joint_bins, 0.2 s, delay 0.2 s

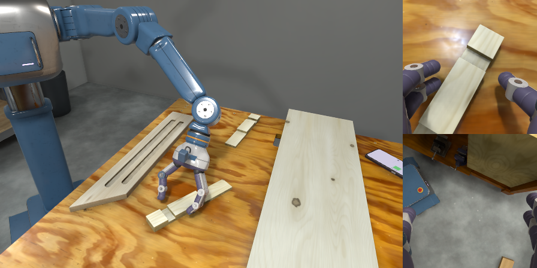R joints 171 61 102 -44 -58 31, 515 -397 211, 24 33 -92, 88 -47 6, 126, tips 0 -75 146, 12 74 147, -12 74 147. L joints 104 16 49 42 -54 -10, 733 248 32, 27 -53 -80, -86 -51 5, 68, tips 0 43 146, 12 -42 147, -12 -43 147. Torso joints 765. Camera 1152 16 532, -69 49 -53, 56 83 4

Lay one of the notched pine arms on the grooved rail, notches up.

128 128 128 128 128 128 255 128 128 128 128 128 128 128 128 128 131 126 130 109 123 115 138 128 128 128 128 128 128 128 128 128 128
